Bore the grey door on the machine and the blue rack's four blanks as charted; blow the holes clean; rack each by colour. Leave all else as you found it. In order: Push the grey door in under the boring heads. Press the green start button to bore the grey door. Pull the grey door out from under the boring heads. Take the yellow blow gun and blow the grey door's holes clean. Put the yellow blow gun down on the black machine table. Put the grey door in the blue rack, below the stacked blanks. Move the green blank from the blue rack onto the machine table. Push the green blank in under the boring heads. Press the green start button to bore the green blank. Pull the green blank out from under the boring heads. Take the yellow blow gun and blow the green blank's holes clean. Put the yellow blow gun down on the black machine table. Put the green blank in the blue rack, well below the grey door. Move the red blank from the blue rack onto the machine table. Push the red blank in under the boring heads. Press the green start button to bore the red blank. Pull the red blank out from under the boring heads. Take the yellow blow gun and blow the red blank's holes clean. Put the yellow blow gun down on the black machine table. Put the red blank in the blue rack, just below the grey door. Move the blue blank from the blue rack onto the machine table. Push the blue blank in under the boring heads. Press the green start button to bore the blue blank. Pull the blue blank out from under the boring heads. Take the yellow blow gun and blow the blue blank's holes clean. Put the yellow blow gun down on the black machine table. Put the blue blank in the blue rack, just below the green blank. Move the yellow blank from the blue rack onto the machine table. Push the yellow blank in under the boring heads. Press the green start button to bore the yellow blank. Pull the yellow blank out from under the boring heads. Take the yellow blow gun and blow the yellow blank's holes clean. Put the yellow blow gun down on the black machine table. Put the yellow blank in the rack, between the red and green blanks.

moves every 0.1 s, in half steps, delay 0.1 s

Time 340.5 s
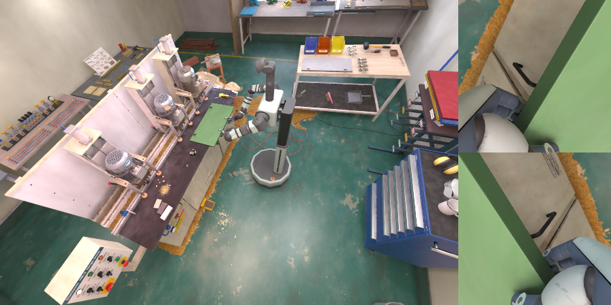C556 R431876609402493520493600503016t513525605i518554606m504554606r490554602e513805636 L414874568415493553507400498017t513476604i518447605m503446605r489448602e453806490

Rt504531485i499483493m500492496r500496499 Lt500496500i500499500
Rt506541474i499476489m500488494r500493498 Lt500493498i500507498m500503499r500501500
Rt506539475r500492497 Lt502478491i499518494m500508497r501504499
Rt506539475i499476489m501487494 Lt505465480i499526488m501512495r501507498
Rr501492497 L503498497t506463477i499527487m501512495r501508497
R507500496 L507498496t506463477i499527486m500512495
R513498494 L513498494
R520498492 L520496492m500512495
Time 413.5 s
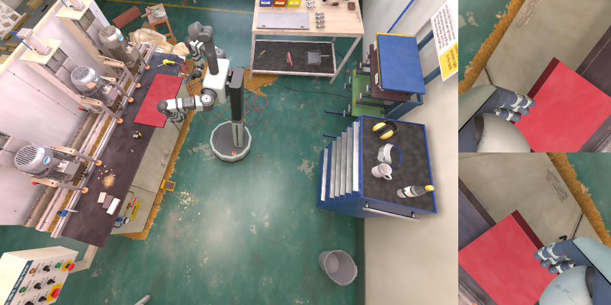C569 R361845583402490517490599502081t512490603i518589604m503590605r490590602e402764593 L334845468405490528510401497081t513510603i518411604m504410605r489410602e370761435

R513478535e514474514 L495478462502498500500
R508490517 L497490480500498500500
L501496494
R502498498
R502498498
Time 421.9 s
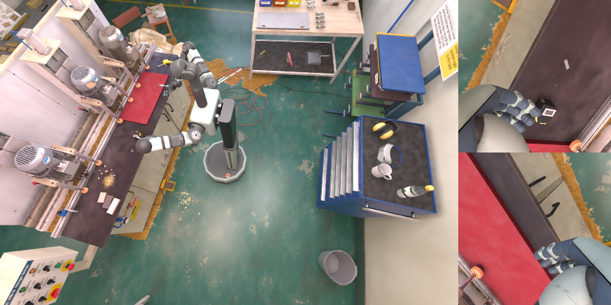C569 R329820521400500508500600500081t512490603i518589604m504590605r490590602e411736540 L299820402409500541499400500050t513492604i517429605m503429605r489429602e363736351

B505569497
B504569497
B504570498
B504570498
B505571497
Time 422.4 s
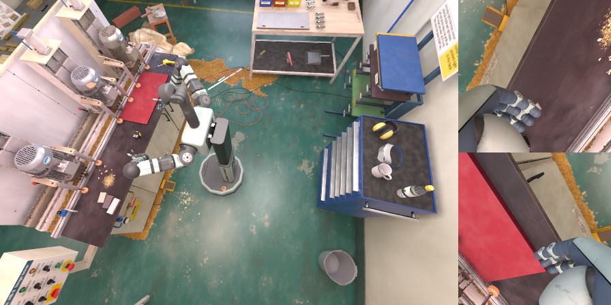C569 R320820485400500508500600500081t512490603i518589604m504590605r490590602e403735504 L288820366409500541499400499050t513492604i517429605m503429605r489429602e352736315

B505571497
B505570498
B504569498
B504566498
B504565498
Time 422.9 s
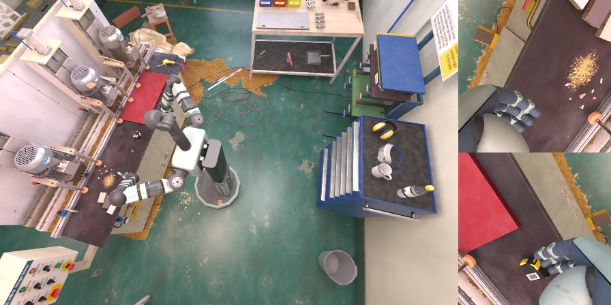C569 R310820448400500509500600500081t512490603i518589604m504590605r490590602e393735467 L277820330409500542499400499050t513492604i517429605m503429605r489429602e341736279

B504563498
B504561498
B504558498
B503556498
B503553498
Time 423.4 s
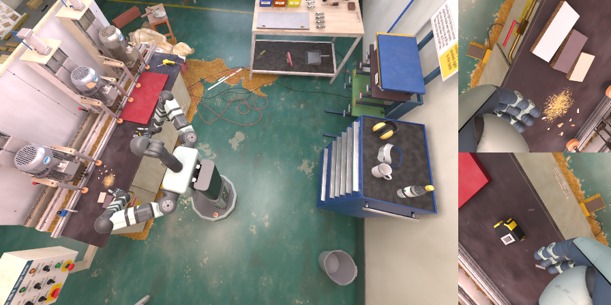C569 R302820417401500510500600500081t512490603i518589604m504590605r490590602e384735434 L268820299410500543499400499050t513492604i517429605m503429605r489429602e331736246

B503549498
B503546499
B503541498
B503537498
B503533499
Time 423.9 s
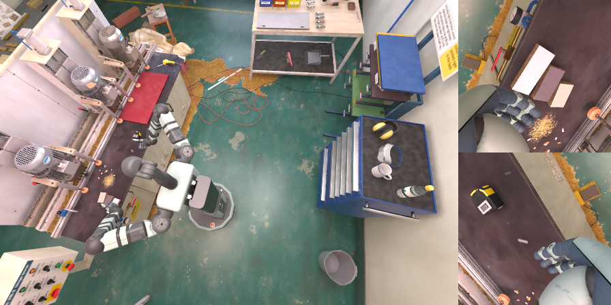C569 R297819396401499511499600500081t512490603i518589604m504590605r490590602e377735409 L263819278410500544500400499050t513492604i517429605m503429605r489429602e323737221

B502528499
L515490508498502502500 B501523499
L515490506 B501519499
B500514500
B500509500
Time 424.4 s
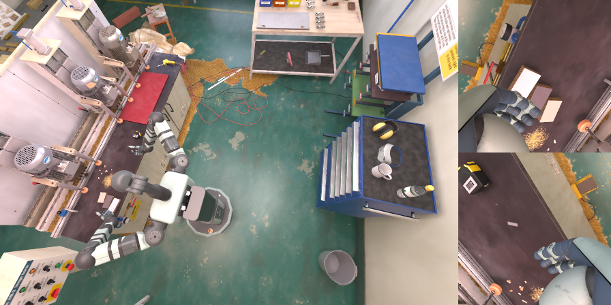C569 R292819381401499511499600500081t512490603i518589604m504590605r490590602e374735395 L258819263411500545500400500050t513492604i517429605m503429605r489429602e318736208

hold
hold
R505500503500500500500
hold
hold
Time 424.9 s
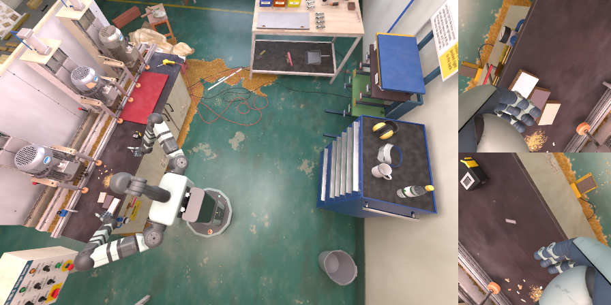C569 R291820380401500511500600500081t512490603i518589604m504590605r490590602e373735393 L257820262411500545500400500050t513492604i517429605m503429605r489429602e318736205

hold
R500498498
hold
hold
hold
